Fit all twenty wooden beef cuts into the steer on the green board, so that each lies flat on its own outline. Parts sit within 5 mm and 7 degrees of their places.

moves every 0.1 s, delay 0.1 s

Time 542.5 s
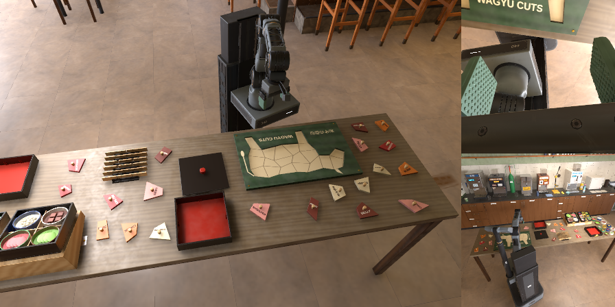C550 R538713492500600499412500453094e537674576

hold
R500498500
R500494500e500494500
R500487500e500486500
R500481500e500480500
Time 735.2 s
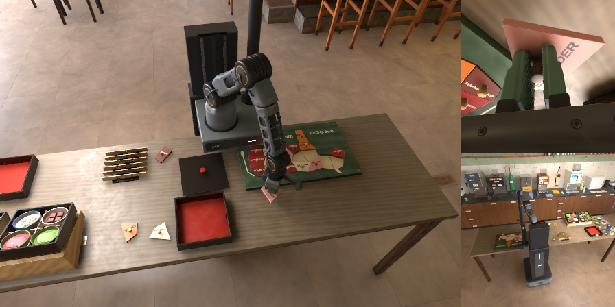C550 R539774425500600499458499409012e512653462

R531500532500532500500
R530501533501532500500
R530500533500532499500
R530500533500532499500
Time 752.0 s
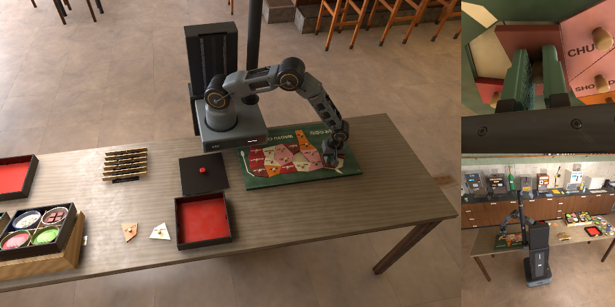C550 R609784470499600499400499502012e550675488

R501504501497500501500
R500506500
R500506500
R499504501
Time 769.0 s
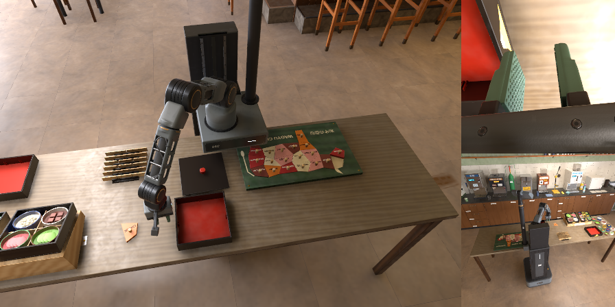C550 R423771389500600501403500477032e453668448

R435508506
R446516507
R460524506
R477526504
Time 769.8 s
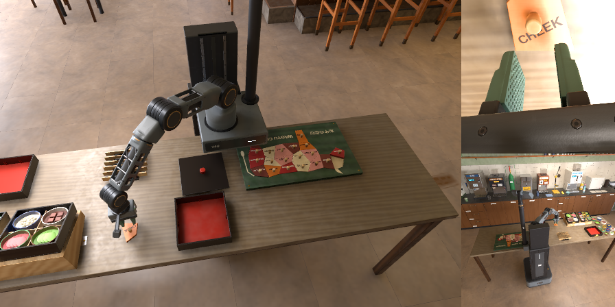C550 R390783393500600501403500477032e435688449

hold
R500499500500500500500
hold
R500500499
R502502489
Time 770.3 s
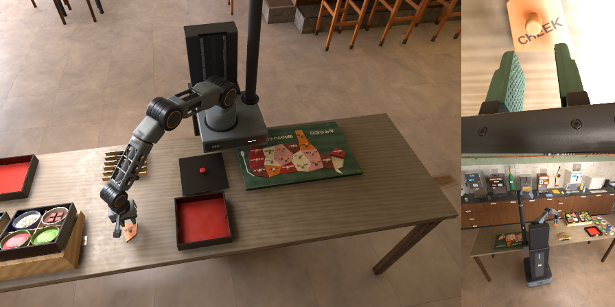C550 R390783393500600500403500476032e435688449

R505506476500500500490
R505512477
R503518489
R500516499
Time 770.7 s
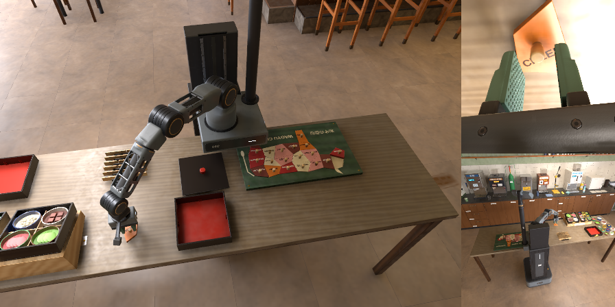C550 R391785386500600500403500476029e436695445

R500511500500500500478
R500505500
R500502500
hold
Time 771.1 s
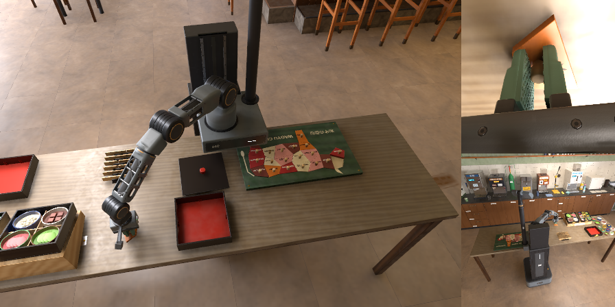C550 R391790386500600500403500476012e436700445

hold
R500494500
R501482500
R506467502
R513456505500501500500
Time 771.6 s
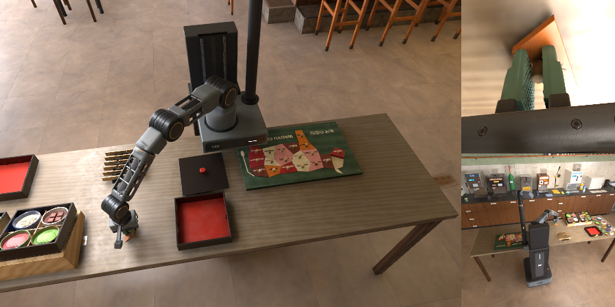C550 R391787385500600500403500476012e436697445

R526458510
R540466515
R553478519500501500500
R560488522500502500500
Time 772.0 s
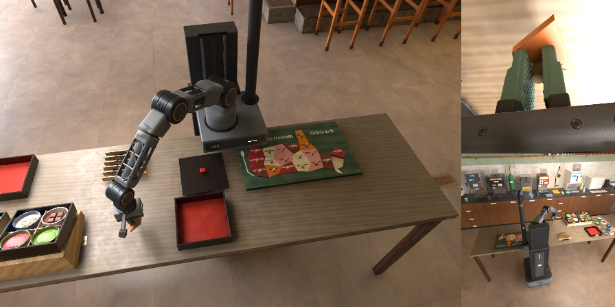C550 R402771389500600500403500477012e443676449

R563496524
R564499524501502499500
R564500524501502499500
R564500524500503499500
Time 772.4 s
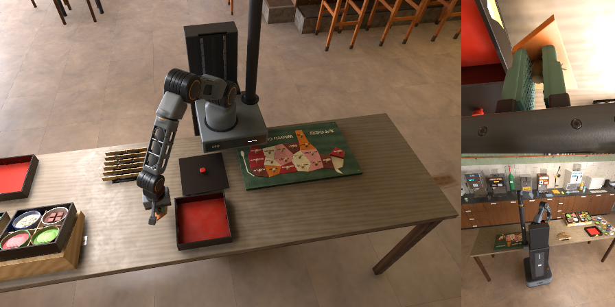C550 R428768399499600500402499480012e456660454

R564500524500503500500
R564500524500503500500
R564501523500503500500
R563501523500504499500
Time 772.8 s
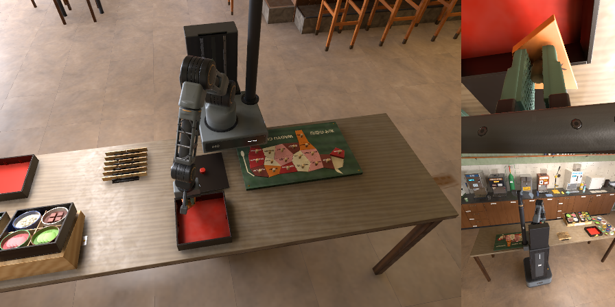C550 R455768409499600500401499484012e469651459

R564500523501504499500
R564500523501504499500
R564500523500505500500
R564500524500505500500
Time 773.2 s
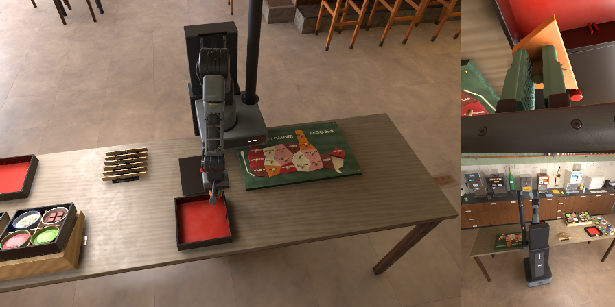C550 R482768418499600500401499490012e482646463

R564500524500505499500
R564501523500505499500
R564500522500505499500
R564500523500505499500
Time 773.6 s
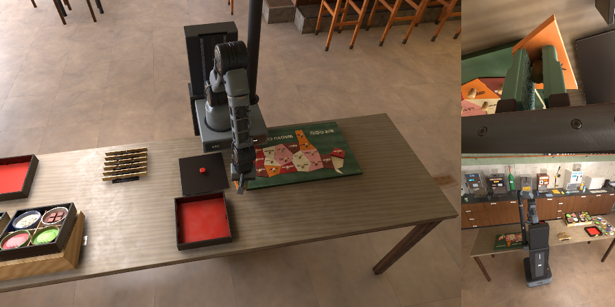C550 R509768428499600500400499497012e496644468

R564500523500505499500
R564501523501505500500
R565501523501505500500
R565501523500504499500
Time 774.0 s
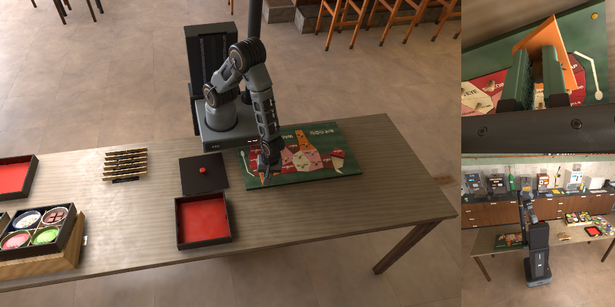C550 R536768438499600500400499505012e509645473

R565500523500503499500
R565500523500503499500
R565501523500503499500
R565501523500503499500
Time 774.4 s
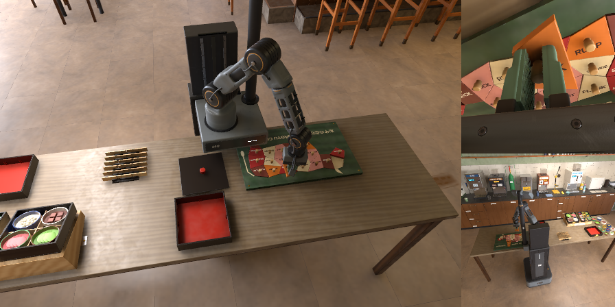C550 R563768447499600500400499510012e522650478

R565500523500503500500
R565500523501503500500
R565501523
R565502523500502499500
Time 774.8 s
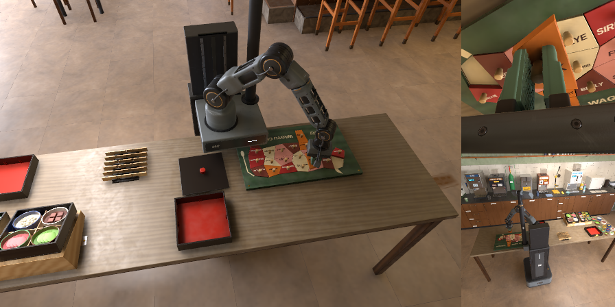C550 R590768457499600500401499514012e536658483

R561508522
R554516520
R541525514500501499500
R527532509
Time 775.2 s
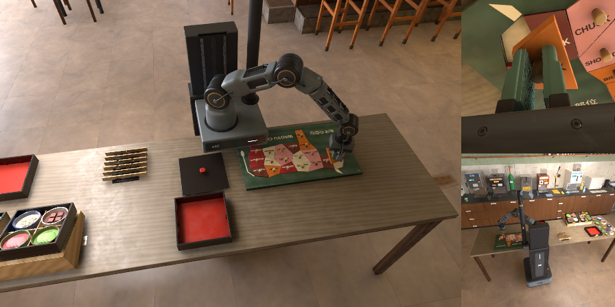C550 R615771466499600500401499516012e548673487

R514530505
R506524502
R502514500
hold
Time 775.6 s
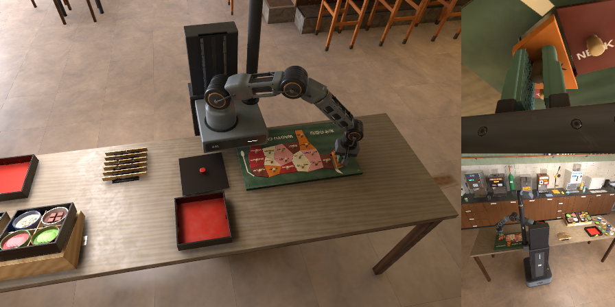C550 R622782469500600500401500517012e554685487

hold
hold
R499499500498500499500
R499498501494500498500
R499500502494499498500
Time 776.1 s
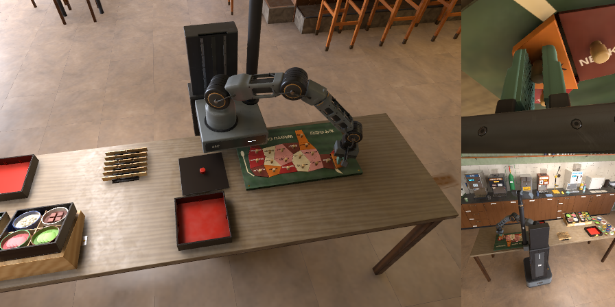C550 R622784469501600499401501517012e555686488

R499503502
R499506500
R499504500
R498502502
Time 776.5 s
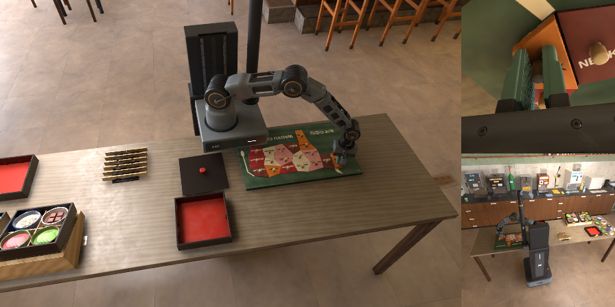C550 R622785469502600494401503516012e555685489

R498502502502500501500
R499503500506500502500
R500504499506500502500
R500503500
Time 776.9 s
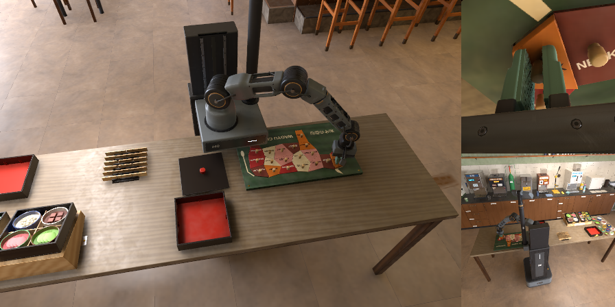C550 R621786470501600497401501516012e555686488

R500502500
R500503500
R500502499
hold
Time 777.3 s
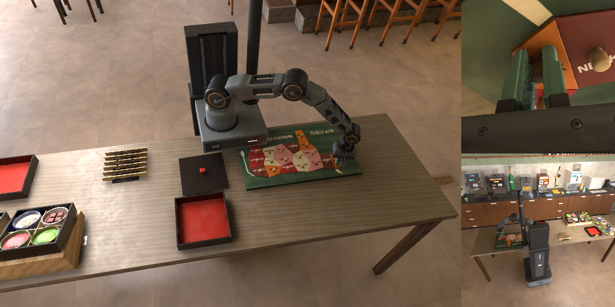C550 R621787470500600500401500516012e555687488

hold
R500500500501500500510
R500500500501500500509
hold
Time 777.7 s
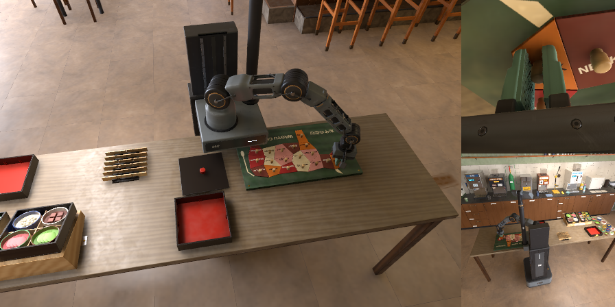C550 R621788470500600500401500516012e555688487

hold
hold
hold
R500498500500500500511
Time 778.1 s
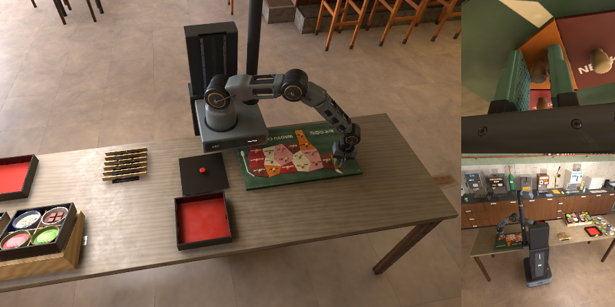C550 R621788470500600501401500516021e555688487

R500488500
R500475500
R499461500
R497452500500500500540
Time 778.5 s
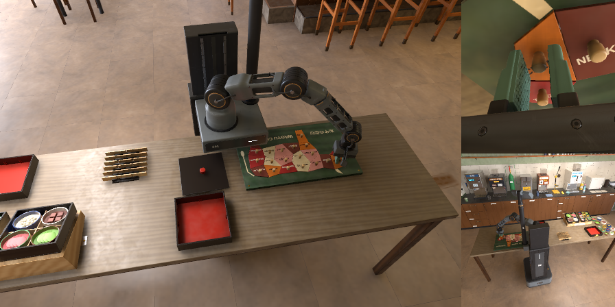C550 R621783470500600501401500516025e554684488

R491449502500500500540
R483453504500500501540
R472465507500500501540
R464478509500500500535
